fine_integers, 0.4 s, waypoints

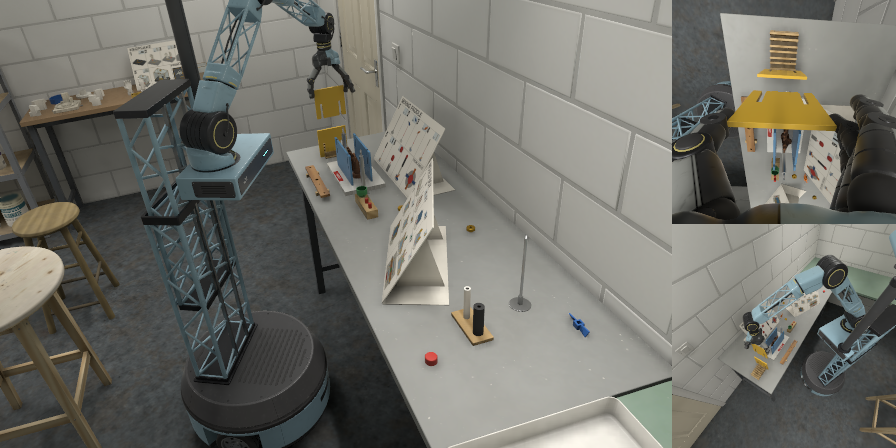R 282 717 317, 0 1 -100, 89 46 0, 126, tips 0 -78 176, 30 95 176, 0 71 178, -30 95 176. Base. Camera 855 -1483 1034, -23 82 -52, 97 21 -11
28197,71718,31657,-16357,-26761,-100,12561,0,-7758,17573,3034,9489,17638,0,7132,17835,-3034,9480,17623,0,0,0

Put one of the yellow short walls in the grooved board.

35748,59025,33536,-16373,-26766,3,11100,0,-5574,17835,3034,9568,17585,0,3731,17842,-3034,9470,17631,-1,2,2
